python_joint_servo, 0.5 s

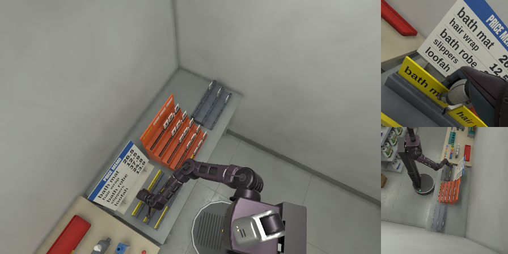R joints 52 14 -93 65 8 -61 99, 571 -47 146, 14 -3 -99, 96 -25 14, 0, tips 12 33 105, 21 46 106, 5 46 105, -8 33 52, -17 33 47. Torso joints 874. Base. Camera 240 72 1483, 11 -43 -90, -97 -24 -1
arm.servo_j([0.903, 0.250, -1.627, 1.132, 0.140, -1.063, 1.721])
arm.gripper.move(0.000)
arm.move_thumb(0.012, 0.033, 0.105)
arm.move_index(0.021, 0.046, 0.106)
arm.move_middle(0.005, 0.046, 0.105)
arm.move_ring(-0.008, 0.033, 0.052)
arm.move_little(-0.017, 0.033, 0.047)
torso.move(0.874)
base.move(0.000, 0.000, 0.000)

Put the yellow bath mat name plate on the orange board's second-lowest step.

arm.servo_j([1.060, 0.430, -1.571, 1.564, 0.292, -1.328, 1.639])
arm.move_thumb(0.014, 0.046, 0.100)
arm.move_index(0.019, 0.038, 0.102)
arm.move_middle(0.005, 0.040, 0.102)
arm.move_ring(-0.008, 0.034, 0.048)
arm.move_little(-0.018, 0.034, 0.043)
